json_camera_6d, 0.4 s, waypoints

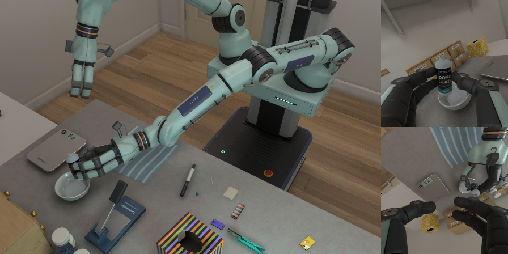R -345 -104 996, -29 87 39, 38 48 -79, 34, tips 0 -29 159, 15 28 160, -15 27 160. L -324 113 957, -88 36 -30, -41 -27 87, 29, tips 0 25 176, 15 -26 178, -15 -26 178. Camera 843, 0 -73 -69
{"right": {"position": [-0.345, -0.104, 0.996], "rotation": [0.882, 0.080, 0.465, 0.375, 0.479, -0.793], "gripper": 0.034, "thumb": [0.000, -0.029, 0.159], "index": [0.015, 0.028, 0.160], "middle": [-0.015, 0.027, 0.160]}, "left": {"position": [-0.324, 0.113, 0.957], "rotation": [-0.230, -0.892, -0.388, -0.411, -0.272, 0.870], "gripper": 0.029, "thumb": [0.000, 0.025, 0.176], "index": [0.015, -0.026, 0.178], "middle": [-0.015, -0.026, 0.178]}}

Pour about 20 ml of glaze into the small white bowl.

{"right": {"position": [-0.345, -0.104, 0.996], "rotation": [0.881, 0.080, 0.465, 0.375, 0.479, -0.793], "gripper": 0.034, "thumb": [0.000, -0.029, 0.159], "index": [0.015, 0.028, 0.160], "middle": [-0.015, 0.027, 0.160]}, "left": {"position": [-0.274, 0.085, 0.979], "rotation": [-0.173, -0.854, -0.490, -0.411, -0.390, 0.824], "gripper": 0.014, "thumb": [0.000, 0.002, 0.167], "index": [0.015, -0.009, 0.172], "middle": [-0.015, -0.006, 0.171]}}
